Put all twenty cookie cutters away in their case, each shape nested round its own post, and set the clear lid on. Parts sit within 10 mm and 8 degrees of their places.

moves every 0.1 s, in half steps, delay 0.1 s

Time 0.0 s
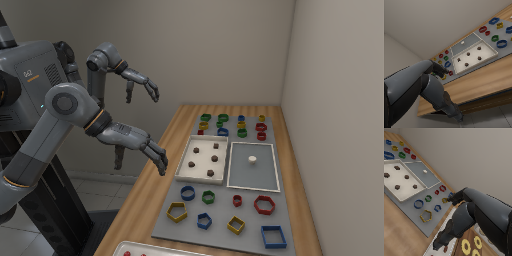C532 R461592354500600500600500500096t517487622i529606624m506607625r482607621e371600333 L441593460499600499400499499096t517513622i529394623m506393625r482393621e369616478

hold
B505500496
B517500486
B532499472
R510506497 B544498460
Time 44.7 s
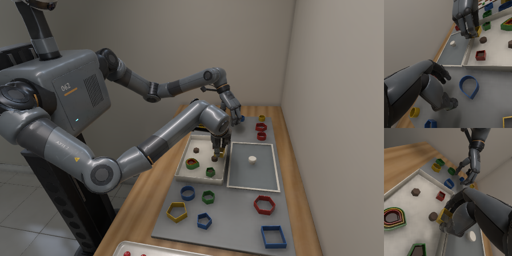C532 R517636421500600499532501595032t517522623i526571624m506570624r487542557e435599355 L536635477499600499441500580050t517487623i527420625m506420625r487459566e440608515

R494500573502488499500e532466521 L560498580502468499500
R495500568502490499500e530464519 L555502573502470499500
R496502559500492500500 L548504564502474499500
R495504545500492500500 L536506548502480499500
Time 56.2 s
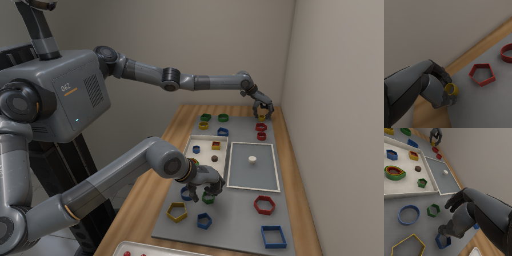C532 R501633363500600499589501546045t517516624i526578625m506578624r487540566e399600318 L580645497500600499402500520032t517478624i526431625m506429625r487460567e469585493

Lt500501500i500501500m500505500
L498502501t500501500m500502500
Lt501494499i500505499m500501499r500500499
Lt501488498i499507498m500502499r500500497
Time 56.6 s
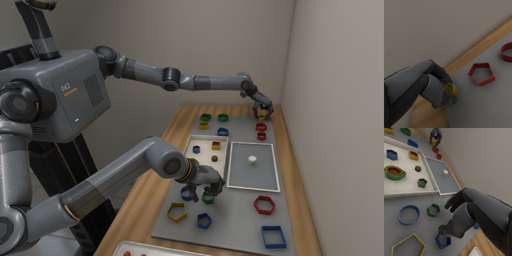C532 R501633363500600499589500546045t517516624i526578625m506578624r487540566e399600318 L580646497500600500402500519029t517479624i525433625m506434625r487460567e470584493

Rt500497500i500503500m500503500 L500498500
Rt500494500i501506500m500506500 L500490500m500503499r500500497
R500502503500498500500 L500478500r500500497
R501504507500496500500 L498464501i499507499r500500497
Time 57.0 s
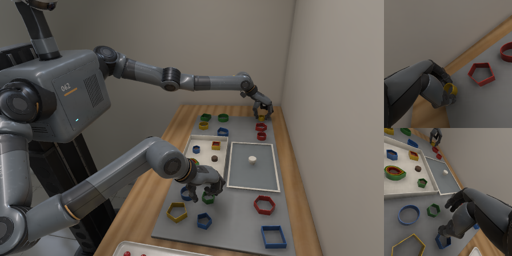C532 R501633363500600499589501546051t517513624i527580625m506581624r487540566e399600318 L580645497500600499402500519026t516477624i525434625m506434625r487460564e469585493

R502504509500494500500 L497454500r500500497
R502504509500494500500 L489460486498504501500t501489498r500500497
R502504509500494500500 L476474470498508501500m500504499
R502504509500494500500 L455486449500516500500t502488498i499507498r500499498
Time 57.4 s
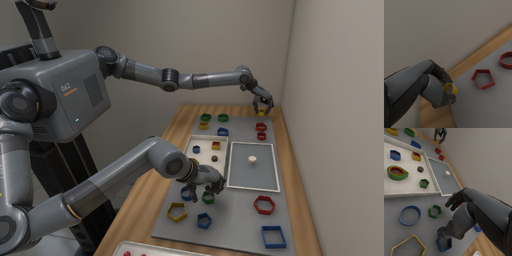C532 R501634365500600499587501549057t517510624i527583625m506584624r487540566e400600319 L579637495500600499402500521026t516477624i525434625m506434624r487460560e467587497

R501504507500494500500 L437494430500522500500t502487497i499508497m500505498r500499498
R501504507500494500500 L430498421500524500500
R502504509500494500500 L428500419500526500500r500499499
R502504509500494500500 L428502419500528503500
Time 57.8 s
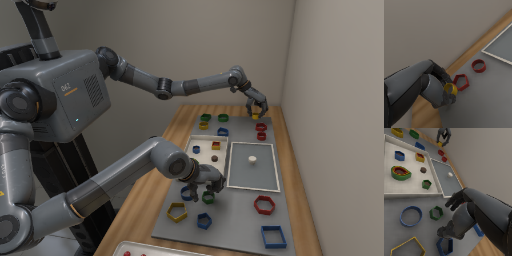C532 R502635366500600499585501553057t517510624i527583625m506584624r487540566e401600319 L566635482500600500406501534026t516477624i525434625m506434624r487459557e457600501

R502504509500494500500 L430502418500526503500
R502504509500494500500 L430502418498526501500
R501504507500494500500 L429502416498526501500
R501504507502494499500 L429502416500526503500
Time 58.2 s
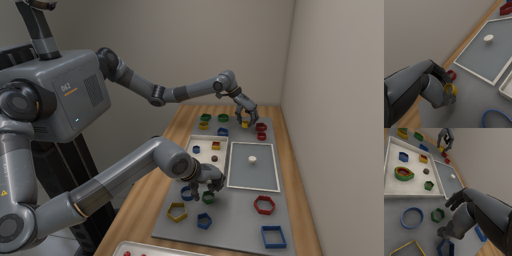C532 R502636368500600499582501557057t517510624i527583625m506584624r487540566e402600320 L551635464500600500415500552026t516477624i525434625m506434624r487458557e448608502

R502504509502494499500 L430502418500528503500
R503506508500494500500 L430502418500528503500
R503504508500494500500 L429502416498526501500
R502504509500494500500 L430500418498526501500
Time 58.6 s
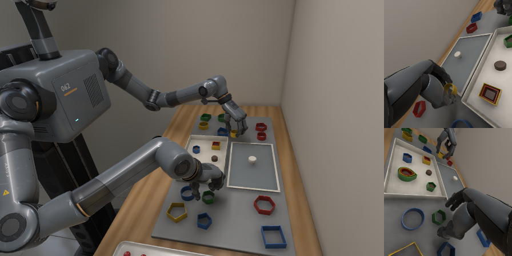C532 R503637370500600499579500561057t517510624i527583625m506584624r487540566e404600320 L535635447500600500427500568026t516477624i525434625m506434624r487458557e442613501

R500504510500494500500 L430500421500526503500
R502504509500496500500 L436502426501524502500
R502504506500496500500 L445508437500520500500
R501504504 L457512452498516501500
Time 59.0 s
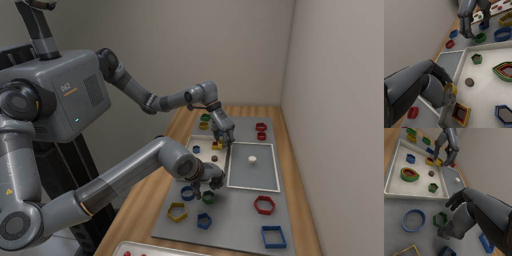C532 R503638372500600499577501564057t517510624i527583625m506584624r487540566e405600321 L519635429499600500441499581026t516477624i525434625m506434624r487458557e439616498

R500502503500498500500 L472516468498510501500
R501500502 L485516484
L493516495500502500500
L499512498
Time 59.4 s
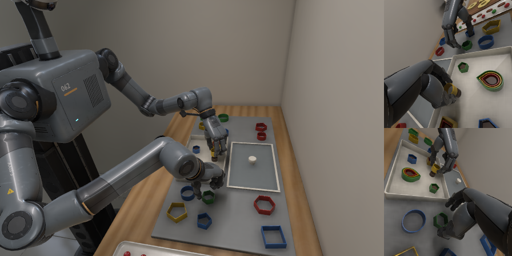C532 R503639373500600499575501566057t517510624i527583625m506584624r487540566e405600321 L512638422499600500448500585026t516477624i525434625m506434624r487458557e437618497

hold
L500502500
hold
hold
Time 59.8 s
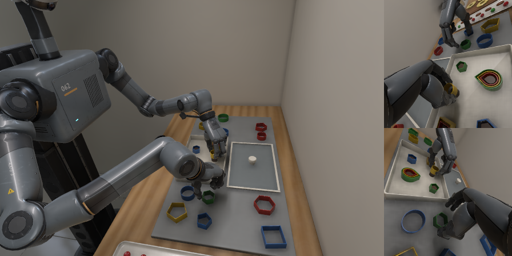C532 R503639373500600499575501566057t517510624i527583625m506584624r487540566e406600321 L512640422499600500448500586026t516477624i525434625m506434624r487458557e436618497

hold
R500506500500498500500t500506500i500495500m500495500
R499512498500496500500 L498504501
R497518500500496500500t500506500i500495500m500495500 L498510501498502501500
R498522501t500504500i500495500m500495500 L500514500
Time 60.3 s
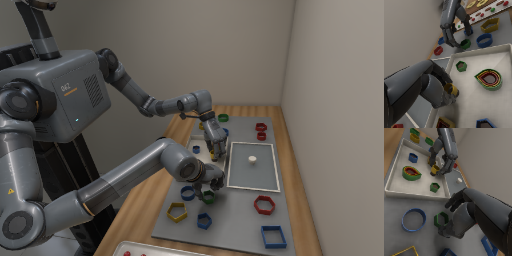C532 R503640373500600499574501567048t517515624i526579625m506580624r487540566e405601321 L512641422499600500449500586026t516477624i525434625m506434624r487458557e436618497

R501524502t500504500i500495500m500495500 L501514502500500500500
R500520500t500504500i500495500m500495500 L500512500
R500514500t500504500i500495500m500495500
R500506500t500504500i500495500m500495500 L500502500
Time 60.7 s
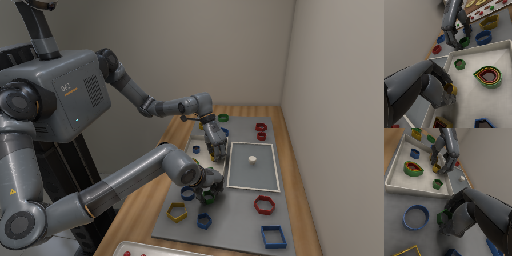C532 R503645373500600499574501567038t517519624i526573625m506574624r487540566e405602322 L512643422499600499449500586026t516477624i525434625m506434624r487458557e435619497

Rt500501500i500499500m500499500
Rt500505499i500498499m500499499
Rt501510498i500496499m500497499r500500497
Rt501513498i500495499m500495499
Rt501511498m500495499r500500497 Lt502490498i499506499m500503499r500499500
R500492500t501512498i499493499m500494499r500500497 L500502500t501497500i500502500m500501500r500499500
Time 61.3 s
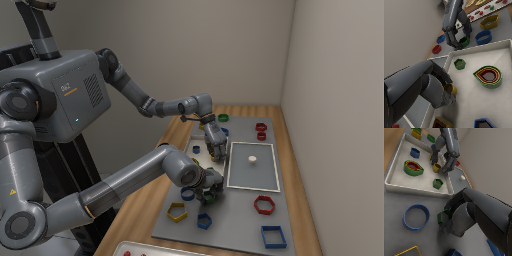C532 R503646373500600499574501567035t517521624i526572624m506572624r487540564e405602322 L512644422499600499449500586026t516477624i525434625m506434624r487458557e435619497

R500480500r500500497 L500506500t500501500i500499500m500499500r500501500
R500464500m500494498r500500497 L499506498m500499500r500501500
R500458503 L497504500t500502500i500498500m500498500
R497464512r500501497 L498498501t500502500i500498500m500497500
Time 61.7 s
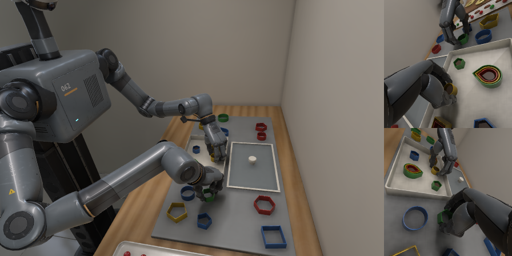C532 R503641373500600499574501567034t517521624i526572625m506572625r487540561e405601322 L512645422499600499449500586029t516479624i525433625m506433624r487458557e435619497

R494474528 L500490500t500505500i501493500m500494500r500500502
R493486549500498500500 L500474500t500509500i501488500m500489500r500501505
R490494569500496500500r500501499 L502462503t500511500i501486500m500486500r500501505
R488498578 L516462510500498500500t500507500r500501506
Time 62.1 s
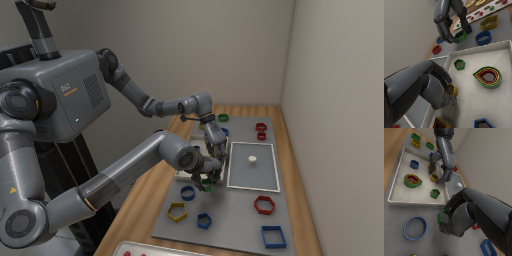C532 R502635379500600499574500568034t517521624i526572625m506572624r487541558e407600322 L512642422499600500449500586041t516484624i526425625m506426624r487459559e436619497

R488498578500498500500 L532470521500496500500r500501505
R488500578500496500500 L558480535500494500500
R488500578 L581492551501492502500r500500502
R488500578500498500500 L591498558500490500500
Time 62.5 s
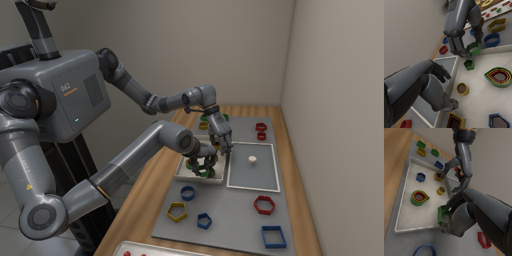C532 R500635396500600499572501570034t517521624i526572625m506572624r487542557e412604329 L519635426499600500447500584058t516491624i527416625m506416624r487460566e441615497

R490502577500496500500 L591500558500490500500
R488500578 L591498558500490500500
R487500577500498500500 L590498556500490497500
R487500577 L590498556500490497500
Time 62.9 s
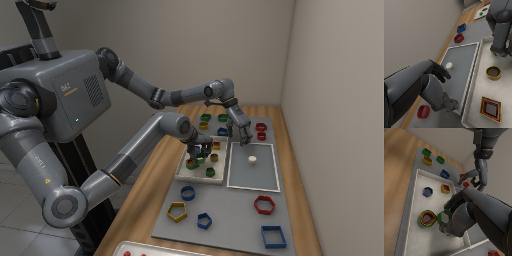C532 R498635414500600499570501571034t517521624i526572625m506572624r487542557e418606337 L540635439498600500440499580058t516491624i527416625m506416624r487460566e451608497

R488500576502496499500 L590498556500490497500
R489502570 L584500551500490497500
R490502561500498500500 L573504547502492499500
R492504545500498500500 L554506536502494499500
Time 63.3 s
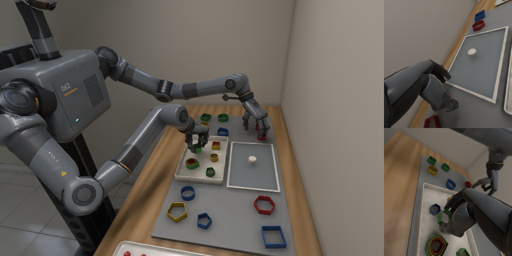C532 R496635430500600499569500572034t517521624i526572625m506572624r487542557e423608346 L560635450498600499435500576058t516491624i527416625m506416624r487460566e462597493

R495506529 L536510523500496497500
R497508515 L517512509
R498506507 L507510502502498499500
R498506501 L503508500
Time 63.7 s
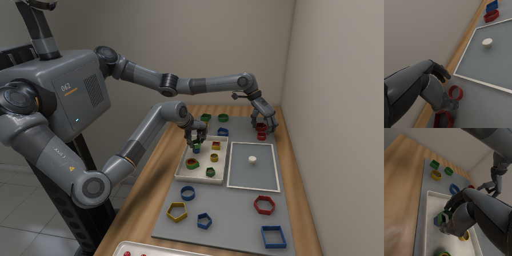C532 R495637438500600499568501573034t517521624i526572625m506572624r487542557e425608351 L568637456499600499432500574058t516491624i527416625m506416624r487460566e467590490

hold
hold
R500500500
hold
hold
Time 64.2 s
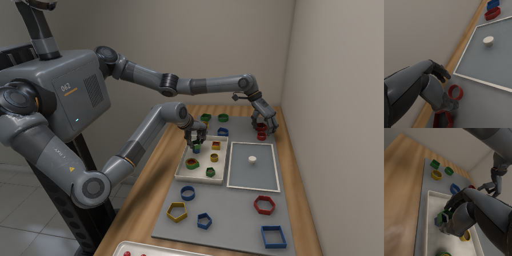C532 R494638438500600499568500573034t517521624i526572625m506572624r487542557e424609351 L569638456499600500432499573058t516491624i527416625m506416624r487460566e467590489

R500502500500498500500 L498506501t500495500i500504500m500505500
R500506500 L498512501499500498500
R499512498500498500500 L500518500i500504500m500505500
R499520498 L500522500t500496500i500505500m500505500
R500522500 L500524500i500505500m500505500
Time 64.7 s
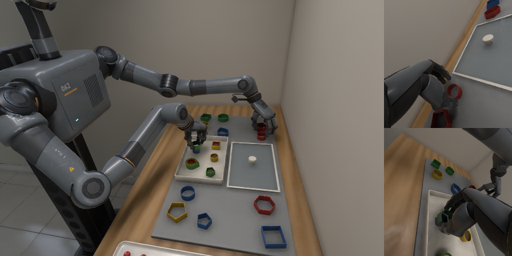C532 R494639438500600499567500574034t517521624i526572625m506572624r487542557e424609351 L569641456500600499432500573050t516486624i527420625m506421624r487460566e467591489

R500520500 L500522500t500496500i499506500m500505500
R500512500 L500514500t500496500i499506500m500505500
R500506500 Lt500496500i499507500m500505500
L500502500t500495500i499507500m500505500
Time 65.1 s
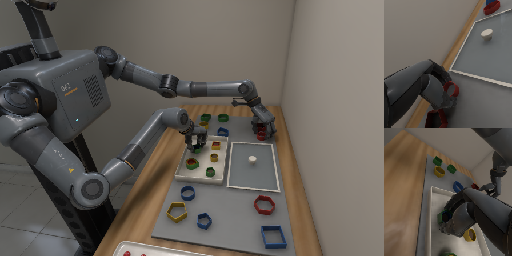C532 R494643438500600499567500574034t517521624i526572625m506572624r487542557e423610351 L569645456500600499432500573039t516482624i526427625m506427624r487460566e467591488

Lt501497499i500503499m500500499
Lt501492498i500503498m500501499r500500498
Lt501487497i500505498m500503498r500500497
Rt500509498i500495499m500496499 L500498500m500504499
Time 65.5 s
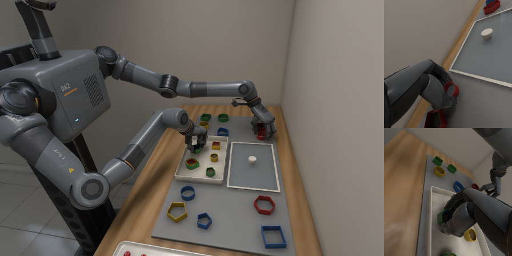C532 R494643438500600499567500574034t517521624i526572625m506572624r487542557e423610351 L569646456500600499432500573036t516482623i526429625m506428624r487460566e467591488

R500502500t500503500i500498500m500499500 L500488500i499507499m500505499r500500497
R499504498t500499500i500501500m500501500 L498478501t501489499r500500497
R497504500t500499500i500502500m500501500 L498466501r500500497
R498502501t500499500i500502500m500502500 L496458498r500500497
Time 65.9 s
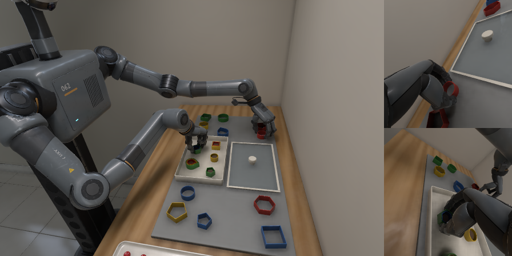C532 R494644438500600499567500574036t517519624i526572625m506572625r487542557e423610351 L569643456500600499432500573035t516480623i526429625m506429624r487460562e467591488

R500498500t500498500i500502500m500502500 L488462491498502501500
R500490500t500495500i501506500m500505500r500499501 L476474486498504501500r500499497
R500476500t500490500i501511500m500510500r500499505 L459484474500508500500
R499464498t500488500i501513500m500513500r500499505 L440494463501514502500
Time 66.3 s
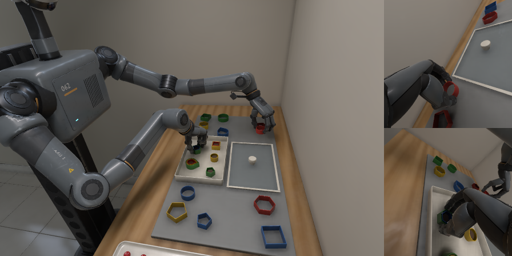C532 R494643438500600499567500574042t517517624i526576625m506575625r487542557e423610351 L566636454500600499433501574035t516481624i526429625m506429624r487459559e465593491

R498462484r500499506 L433498456501516502500r500499499
R496470465r500499505 L433500456500514500500
R490482436 L433502456498514501500
R489492412r500500502 L433502456500516503500
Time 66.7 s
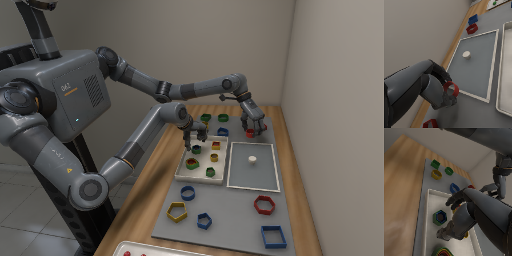C532 R494636434500600499567500574066t516505624i527588625m506588625r487540565e423608348 L552635446500600500441500581035t516481624i526429625m506429624r487458557e458602495

R487498403 L433500454501516502500
R488500400 L431500455500516500500
R489500402 L433500456498514501500
R488500405 L432502459500514503500
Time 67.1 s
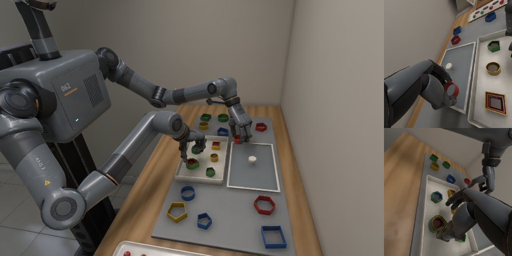C532 R491635414500600500567500574067t516505624i527588625m506588625r487540566e414607334 L537635437500600500451500587035t516481624i526429625m506429624r487458557e451608497

R487500406 L434502458501514502500
R488502405 L435500460500514500500
R489502412 L439502461498514501500
R491504423 L447504465500512503500
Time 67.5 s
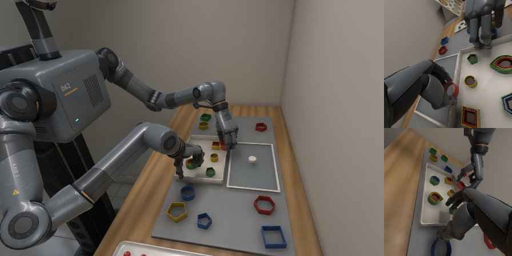C532 R488635392500600500567500574067t516505624i527588625m506588625r487540566e402603322 L522635428500600500460500592035t516481624i526429625m506429624r487458557e445613498

R495508442498498501500 L460506475501510502500
R497512461 L475508484500506500500
R497512480 L487510493
R498510491 L495508497
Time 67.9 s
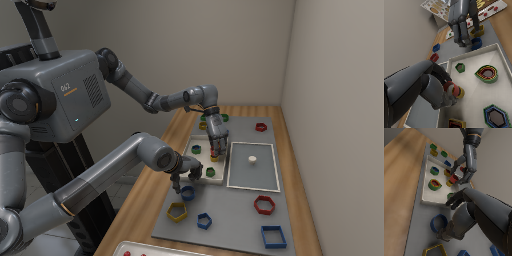C532 R486637379500600499566501575067t516505624i527588625m506588625r487540566e395599316 L513636422499600500467500594035t516481624i526429625m506429624r487458557e442615498

R502506499
R500504500 L500504500
hold
hold
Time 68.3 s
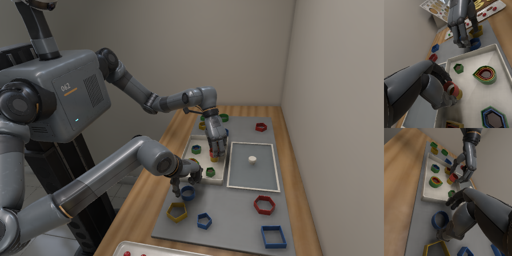C532 R486638378500600499567501575067t516505624i527588625m506588625r487540566e394599316 L512637421499600500467500594035t516481624i526429625m506429624r487458557e441615498

hold
R500506500t500504500i500495500m500495500 L498502501500502500500
R498512501502502499500 L498506501
R498518501t500504500i500495500m500495500 L498514501
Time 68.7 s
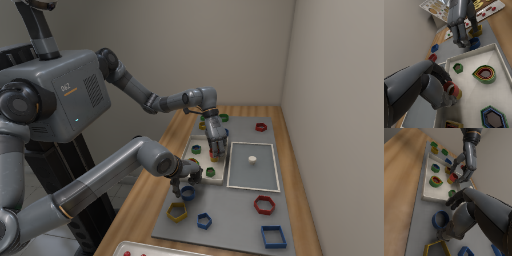C532 R486639378500600499567501574063t516507624i527586625m506586625r487540566e394600316 L512638422499600500468500595035t516481624i526429625m506429624r487458557e441615498

R498522501t500504500i500495500m500495500 L500520500
R500524500t500504500i500495500m500495500 L500522500
R501522502t500504500i500495500m500495500 L500520503e491506495
R501514502t500504500i500495500m500495500 L501514502
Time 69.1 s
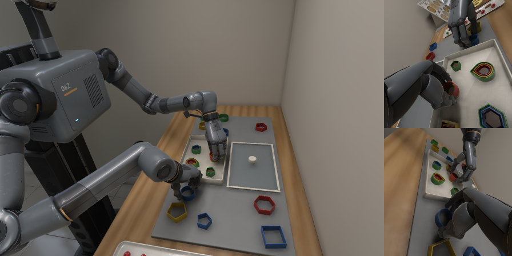C532 R486644378500600500567500574052t517511624i527580625m506580625r487540566e393601317 L512642422499600500468500595035t516481624i526429625m506429624r487458557e440616498

Rt500504500i500495500m500495500 L500506500
R500502500t500504500i500495500m500495500
Rt500501500i500499500m500499500
Rt501506499i500498499m500498499r500500499
Rt501511498i500496499m500496498r500500497
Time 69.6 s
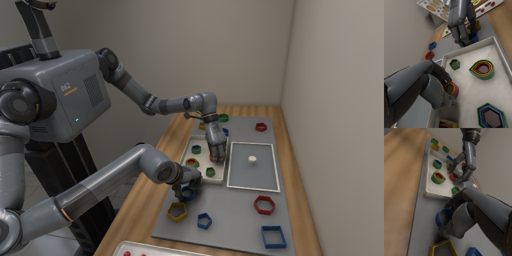C532 R486645378500600500567500574046t517513624i526575625m506576625r487540566e393602318 L512644422499600500468500595035t516481624i526429625m506429624r487458557e439617497

R499498498t501513498i500495499m500495498 Lt501491498i500505499m500503499r500499500
R500490500i499493500m500493499r500500497 L500502500t500497500i500502500m500501500r500499500
R500480500i499493499r500500497 L500504500t500501500i500499500m500499500r500501500
R500466500r500500497 L500506500t500501500i500499500m500499500r500501500
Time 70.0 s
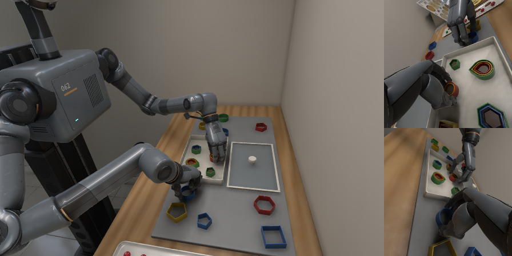C532 R486644378500600500567500574044t517515623i526575625m506575625r487540563e393601317 L512644422499600500468500595036t516482624i526428625m506428624r486457557e439617497

R501458502r500500497 Lt500501500i500498500m500498500
R502464506 L500498500t500502500i500497500m500497500
R506476513t501513499r500501497 L500490500t500505500i501493500m500494500r500500502
R514486524 L500476500t501510500i501489500m500489500r500501505
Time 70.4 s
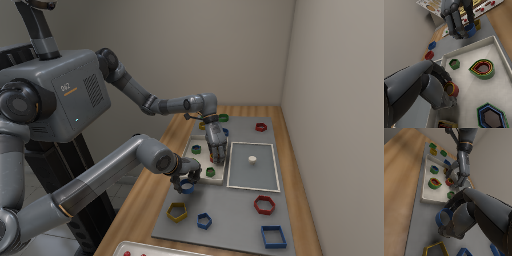C532 R486636379500600499567500574044t517514623i526574625m506575625r487540559e395599316 L512644422499600500468500595041t516484624i526425625m506425624r487458557e439617497

R522494534 L500464503500498500500t501514500i501485500m500485500r500502506
R523498538r500501499 L502462509500494500500m500488500r500501506
R523498538 L505468516500488500500t500506500r500500505
R521500539 L510480533500478500500
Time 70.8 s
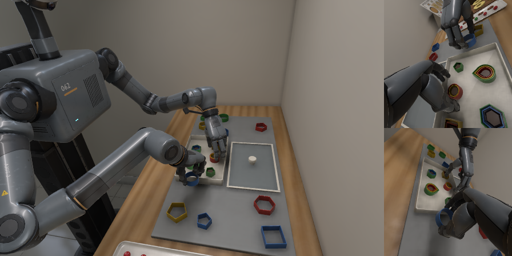C532 R491635386500600500567500574044t517514623i526574624m506575625r487542557e401601320 L512637423499600500465500594070t517497624i527410625m506410624r487460564e440616498

R523500538500500500500 L510492545500470500500r500500502
R521500539 L512498551500468500500
R523498538 L514500550500466500500
R523498538 L514500550501466502500
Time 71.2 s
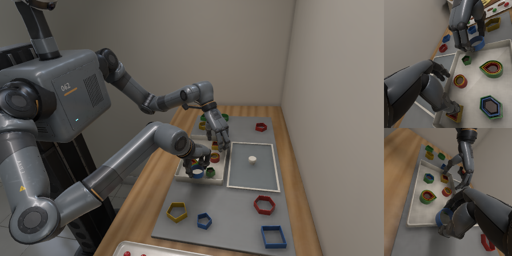C532 R496635395500600500567501574044t517514623i526574624m506575625r487542557e409602325 L515635433499600500445500583072t517498624i528409625m506409624r487460566e436617501

R521500537 L513500548500466500500
R520500535 L514500547500466500500
R521498537 L513500548500466500500
R521500537 L514498550502466499500
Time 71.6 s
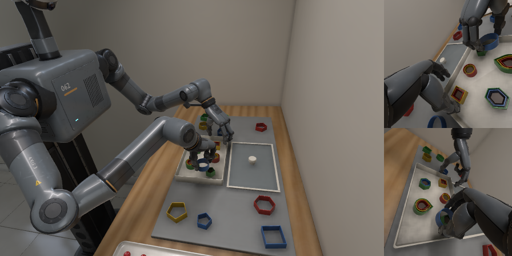C532 R501635403500600500567501574044t517514623i526574624m506575625r487542557e416603331 L518635443499600499425499566072t517498624i528409625m506409624r487460566e432618503

R523500538 L514500550502466499500
R523500538 L514500550500466500500
R523498538 L514500550500466500500
R523498538 L514500550500468500500
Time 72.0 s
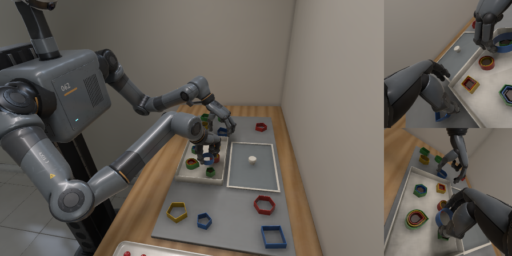C532 R506635411500600499567501574044t517514623i526574624m506575625r487542557e422602337 L522635455499600499410500544072t517498624i528409625m506409624r487460566e428620504

R521500537 L513500548500468500500
R520502535 L510504545501468502500
R518502532 L511504540503472500500
R513504523 L509506528502480499500
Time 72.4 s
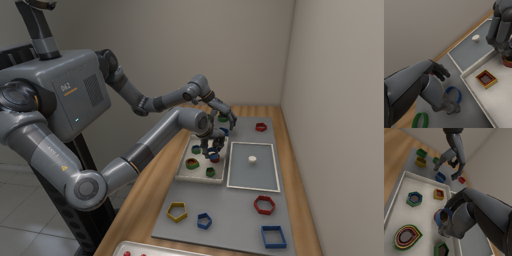C532 R511635419500600499567501574044t517514623i526574624m506575625r487542557e428601344 L525635465499600499402499521072t517498624i528409625m506409624r487460566e426620504

R508508514 L505510519500486500500
R505508506 L503512510
R500506503 L501510504
R500504500 L500506500
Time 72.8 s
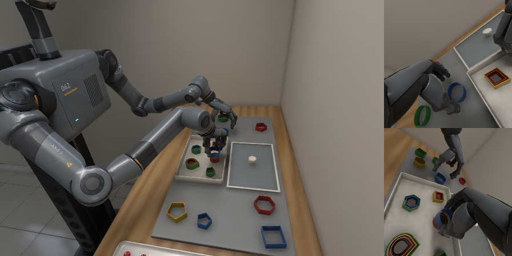C532 R513637422500600500567501574044t517514623i526574624m506575625r487542557e430601347 L526638469499600499401499512072t517498624i528409625m506409624r487460566e425621504

R500502500 L499504498
hold
hold
hold
R500502500500498500500 L500504497t500496500i500504500m500505500
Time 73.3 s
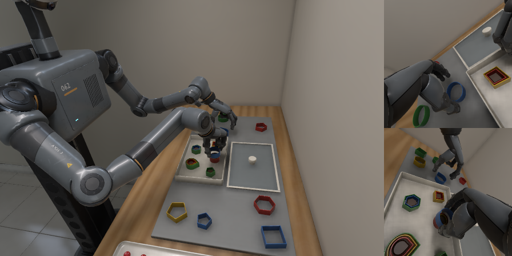C532 R513637422500600500567500574044t517514623i526574624m506575625r487542557e430601347 L526638469499600499401499513072t517498624i528409625m506409624r487460566e425621504

R502506499 L499512496
R502514499 L500518497t500496500i500504500m500505500
R500520500 L500522500t500496500i500504500m500505500
R500522500 L500524500t500496500i500504500m500505500
